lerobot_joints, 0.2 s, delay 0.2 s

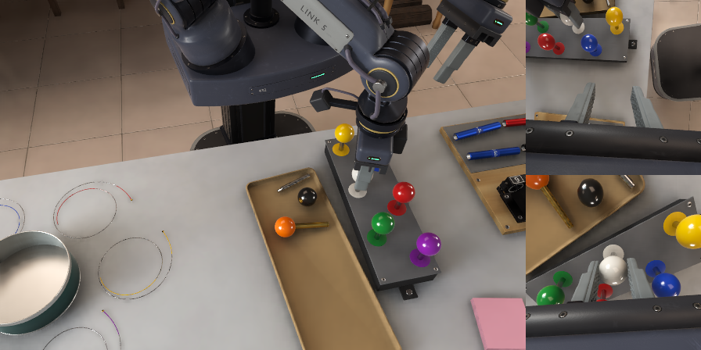R joints -22 47 2 79 -22 63 158, 523 -35 84, 0 0 -100, -84 55 0, 34. L joints 37 18 50 105 -8 57 -88, 430 136 185, 8 -47 -88, -97 17 -18, 45. Torso joints 428. Camera 870 -350 664, -56 22 -80, 37 93 0
{"right_j1.pos": -21.7, "right_j2.pos": 47.1, "right_j3.pos": 1.8, "right_j4.pos": 79.2, "right_j5.pos": -22.2, "right_j6.pos": 63.5, "right_j7.pos": 157.8, "right_grip.pos": 30, "left_j1.pos": 36.8, "left_j2.pos": 18.0, "left_j3.pos": 50.2, "left_j4.pos": 105.0, "left_j5.pos": -8.4, "left_j6.pos": 57.2, "left_j7.pos": -88.1, "left_grip.pos": 41, "t1.pos": 427.9}

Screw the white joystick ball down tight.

{"right_j1.pos": -23.4, "right_j2.pos": 47.1, "right_j3.pos": -0.9, "right_j4.pos": 79.2, "right_j5.pos": -20.2, "right_j6.pos": 63.1, "right_j7.pos": 167.9, "right_grip.pos": 40, "left_j1.pos": 36.8, "left_j2.pos": 18.0, "left_j3.pos": 50.2, "left_j4.pos": 105.0, "left_j5.pos": -8.4, "left_j6.pos": 57.2, "left_j7.pos": -88.1, "left_grip.pos": 41, "t1.pos": 427.9}
